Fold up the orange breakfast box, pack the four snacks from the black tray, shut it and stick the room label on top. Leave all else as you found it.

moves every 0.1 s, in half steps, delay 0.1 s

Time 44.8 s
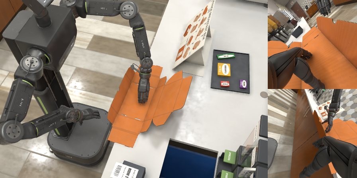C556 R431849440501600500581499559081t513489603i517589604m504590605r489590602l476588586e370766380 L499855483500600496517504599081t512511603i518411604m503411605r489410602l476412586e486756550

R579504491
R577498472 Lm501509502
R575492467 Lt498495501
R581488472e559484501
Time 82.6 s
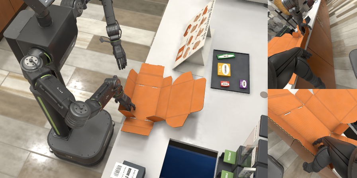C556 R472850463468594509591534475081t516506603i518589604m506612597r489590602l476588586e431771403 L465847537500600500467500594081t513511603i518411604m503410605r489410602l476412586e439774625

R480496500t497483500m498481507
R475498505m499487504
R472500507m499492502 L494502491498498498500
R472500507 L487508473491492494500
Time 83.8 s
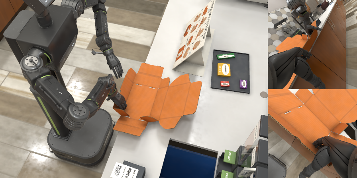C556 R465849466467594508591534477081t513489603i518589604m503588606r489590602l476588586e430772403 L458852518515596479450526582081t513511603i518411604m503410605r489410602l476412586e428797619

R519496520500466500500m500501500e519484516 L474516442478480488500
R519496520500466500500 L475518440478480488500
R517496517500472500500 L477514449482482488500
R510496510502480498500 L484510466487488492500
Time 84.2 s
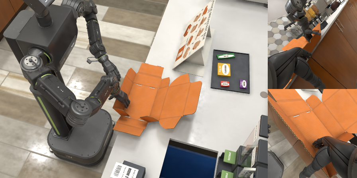C556 R468849469466594502594534494081t513489603i518589604m503589606r489590602l476588586e434770405 L455855509525592469443539572081t513511603i518411604m503410605r489410602l476412586e414811611

hold
hold
R500500502500500500500
R498500502
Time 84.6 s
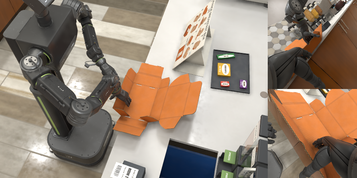C556 R469849470467594501594533499081t513489603i518589604m503589606r489590602l476588586e434769405 L454856507527590467442543570081t513511603i518411604m503410605r489410602l476412586e409813609

hold
hold
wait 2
L500500502
hold
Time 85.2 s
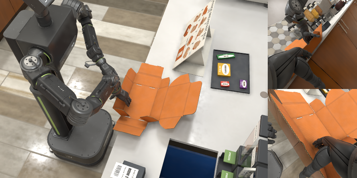C556 R469849470466594501594534498081t513489603i518589604m503589606r489590602l476588586e434769405 L454856507527590467442543570081t513511603i518411604m503410605r489410602l476412586e409813609

hold
hold
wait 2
R507504497500502500500
R515508495500504500500
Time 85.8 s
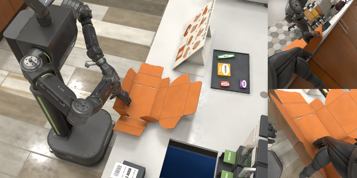C556 R469849470466594501594534498081t513489603i518589604m503589606r489590602l476588586e434770405 L454856507527590467442543570081t513511603i518411604m503410605r489410602l476412586e409813609

R517512495
R515512495 L500498500
R509512498 L517498497
R502514498 L534498492500502500500
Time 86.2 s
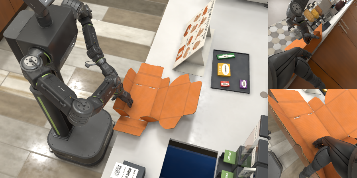C556 R472851469466594502594534497081t513488603i518589604m504587606r489590602l476588586e434771406 L455856507527590467442543570081t513511603i518411604m503410605r489410602l476412586e410813609

Rm500503499 L547496489500504500500
Rt499502501 L549490487
Rt499504501m500505499 L543482490e556496496
R498510498m500506500 L534476490e549494499
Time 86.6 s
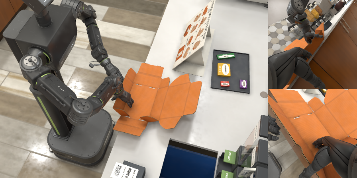C556 R472851469467595501594533497081t513484601i518589604m503586605r489590602l476588586e434771406 L462854505527590467443543571081t513511603i518411604m503410605r489410602l476412586e418813608

Rt500508503m500507501 L532474492e543494498
Rt500509504m500506501 L532474490e538496495
Rt500509503m500507500 L537476489e536496493
L534480490l499498499e532496492
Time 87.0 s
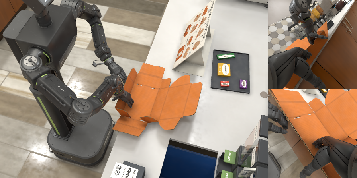C556 R473851469468595501595532496081t513493604i518589604m503586605r489590602l476588586e434771406 L468850504527590467443543570081t513511603i518411604m503410605r489410602l477414587e425812607

Rt500498500m500509500 L524488492l499497498e523498494
Rt500496499m500510500 Le513500496
Rt500496499m500511500
Rm500512499
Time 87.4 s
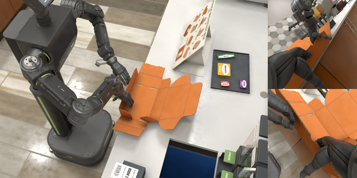C556 R472851469469595501595531496081t513490603i518589604m503586606r489590602l476588586e434771406 L471849503527590467443543570081t513510603i518411604m503410605r489410602l477414587e428812606

Ll499496498
Rm500513499
Rm500513498
Rm501514498 Ll499497498
Rm501515498 L502500498
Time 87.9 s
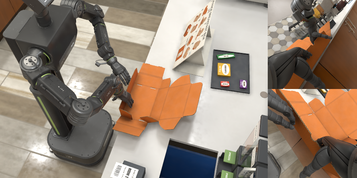C556 R472851469469595501595531496081t513490603i518589604m503587606r489590602l476588586e434771406 L471849503527590467443543570081t513510603i518411604m503410605r489410602l476411585e428812606

Rm501515497 Ll499499499
L504500499
Rm500516497 Ll499500500
Rm500516497 L502500498l499499500
Rm500516496
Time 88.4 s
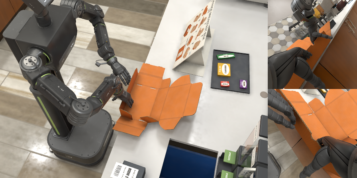C556 R472851469469595501595531496081t513490603i518589604m503588606r489590602l476588586e434771406 L471849503527590467443543570081t513510603i518411604m503410605r489410602l476411585e428812606

Rm500517496 Ll499500500
R502512498t500505501i500489501m500500499r500494500l500496502
R511510498t500511501i500483502m500491500r500489500l501492504 L502500498
R514510499t500512501i500484501m500488500r500489500l500492504 L504500499l499498499
R513508498t500512500i500487500m500487501r500489500l500494503 L504500499
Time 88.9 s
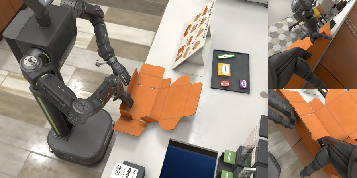C556 R473852469468595501595532496069t513497605i518576605m503583604r489582602l477583589e435771407 L471849503527590467443543570081t513510603i518411604m503410605r489410602l476412585e428812606

R506506499t500511500i500495500m500487501r500489500l500493503 Ll499499499
R502504498t500507500m500492501r500491500l500490502 L500498500l499501500
R504502499t500512499i500493499m500498500r500493500l500490501 L500500498
R506502499t502527495i499483498m500494499
